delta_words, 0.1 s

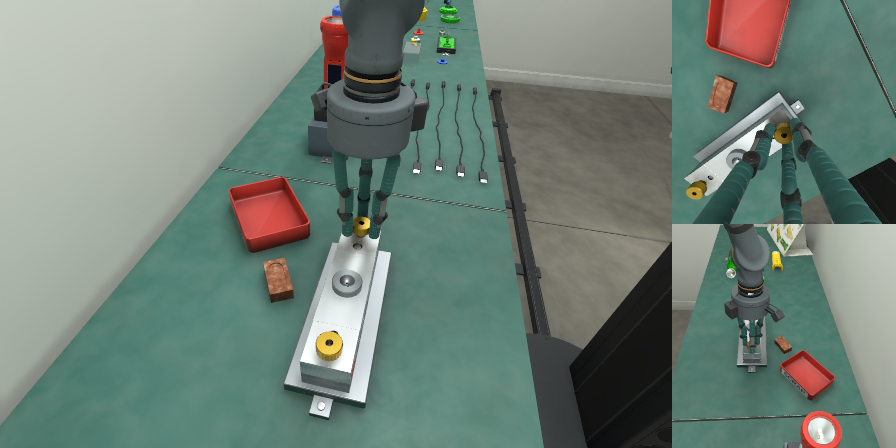R 45 374 428, 1 100 0, 12 0 99, 29. Camera 462, 1 66 75, 100 -2 0

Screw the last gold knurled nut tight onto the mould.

R down 2 cw 22 close 8
